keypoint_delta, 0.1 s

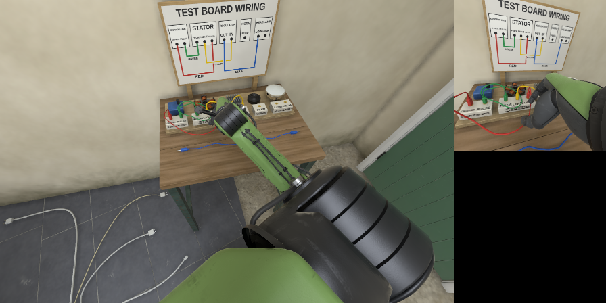R -53 482 503, -42 86 29, 32 -16 93, 18, tips 15 24 125, 15 71 126, 6 43 74, -10 40 66. Base. Camera 613, 0 81 58, 100 0 0

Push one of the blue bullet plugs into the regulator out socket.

R443510486517512460503515473t500500500i499500499m500500500r500500500
